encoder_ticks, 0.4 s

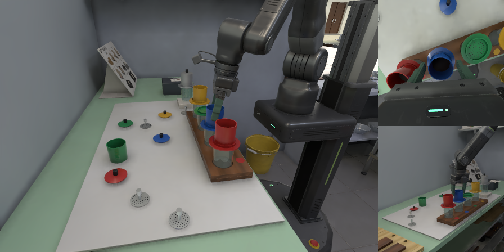R joints -33 28 111 -13 35 58, 439 135 150, 16 -5 -99, -25 -97 1, 78. Torso joints 481. Base. Camera 620 716 409, -15 -87 -46, -99 16 1
1673,2365,3314,1897,2449,2709,78,481,0,0,2048

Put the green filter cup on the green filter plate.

1689,2318,3245,1933,2560,2651,78,481,0,0,2048
